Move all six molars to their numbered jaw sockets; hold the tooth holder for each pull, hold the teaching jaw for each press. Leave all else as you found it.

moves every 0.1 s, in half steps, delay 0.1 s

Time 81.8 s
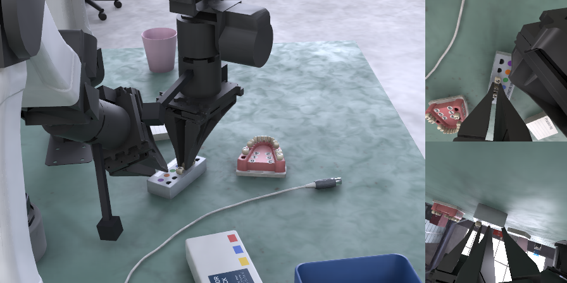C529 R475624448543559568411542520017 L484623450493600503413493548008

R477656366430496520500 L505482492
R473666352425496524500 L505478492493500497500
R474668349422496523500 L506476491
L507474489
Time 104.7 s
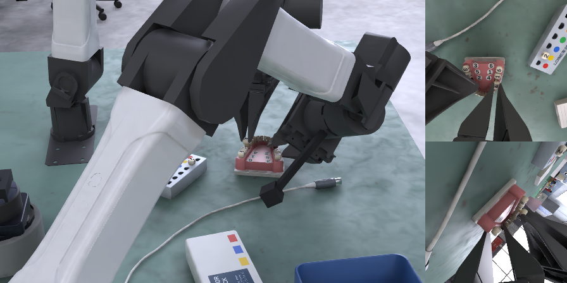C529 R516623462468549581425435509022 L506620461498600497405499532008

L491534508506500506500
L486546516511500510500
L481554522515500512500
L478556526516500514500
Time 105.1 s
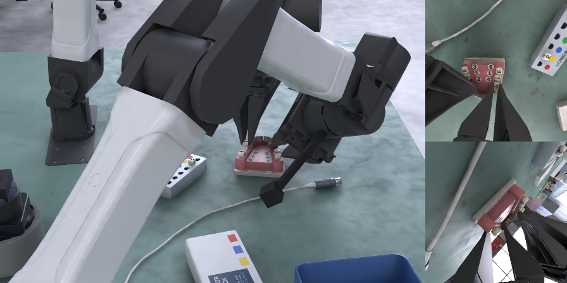C529 R516623462468549581425435509022 L506621461498600497405500532008

L477552524
L484534512510500508500
L492516505503500505500
L496506500499500503500
L498500497498500501500
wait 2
L499500498500500500510
L497498499500500500507
L497490499
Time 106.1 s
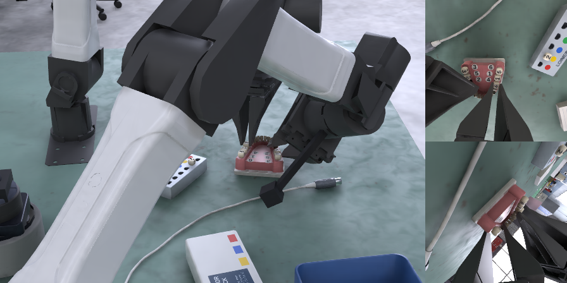C529 R516623462468549581425435509022 L506621461498600496405500533017

L497482499
L499478498499500498500
L501480494
hold
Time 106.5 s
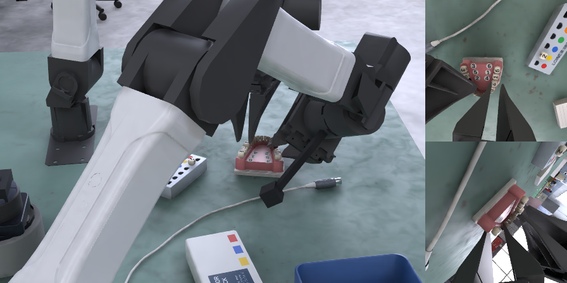C529 R516623462468549581425435509022 L505620461497600496405499533015

L504490495
hold
L502490496498500497485
hold
L502492496
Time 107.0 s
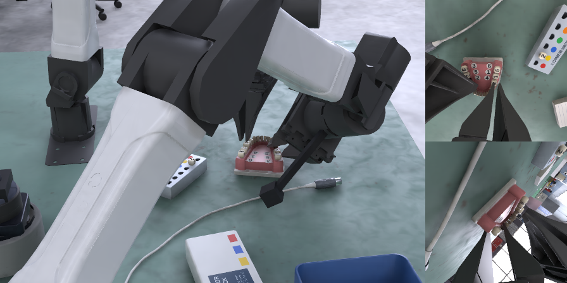C529 R516623462468549581425435509022 L506619461498600496405499532000

hold
L502494496499500498500
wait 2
L502504496500500500500
L502514496
L500522500501500502500
L492530505503500505500
L484536512508500509500
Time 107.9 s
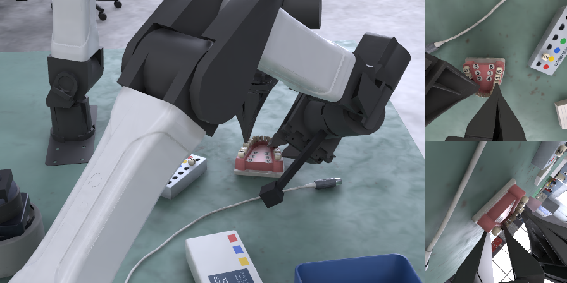C529 R516623462468549581425435509022 L506620461499600496405500533000

L477542517512500511500
L477544519513500513500
hold
L484528512508500509500
L490512504503500505500
L492508503500500504500
hold
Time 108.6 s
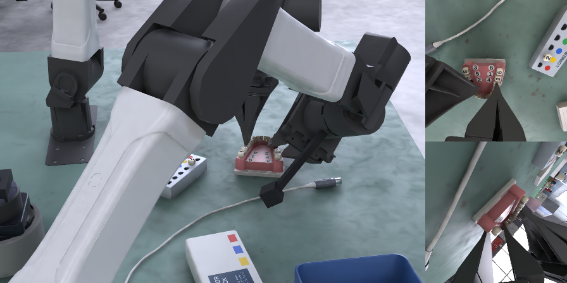C529 R516623462468549581425435509022 L506621461499600496405500532000

hold
R490556476481504507505 L497498502501500502500
R496534486489502505500 L499486503500500500500
R500512493494502502500 L500474500
R502486499497502499500 L502460499499500498518
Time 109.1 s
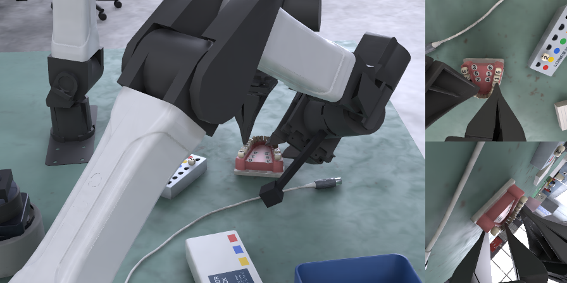C529 R516622462467548582425435508027 L506620461498600496405499532000

R513452499501502497500 L503438498
R518420491501504494500 L501420494
R490422450499506487500 L501420494498502497500
R450442406494506480500 L500430496
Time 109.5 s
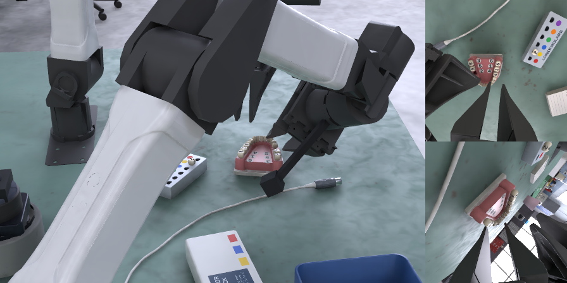C529 R517617460468549581425434510027 L506609461498600496405500532018

R418470384488504477500 L496446498
R414490398483504473500 L496458498499500498500
R419506416480506468500 L498468497
R419512431475506464500 L502476496
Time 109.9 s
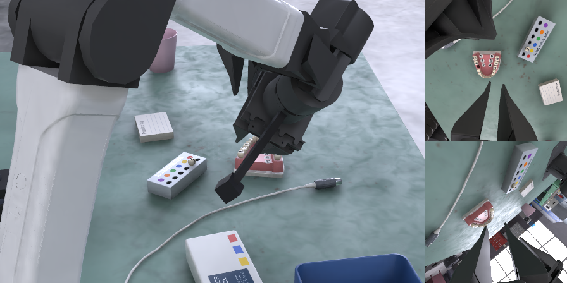C529 R503610440480559578416449517027 L505601461497600496405499533018

R427510444476506458500 L502482496
R435506453478506454500
R441504462481508451500 L501494497
R443504470482508450500 L502498496
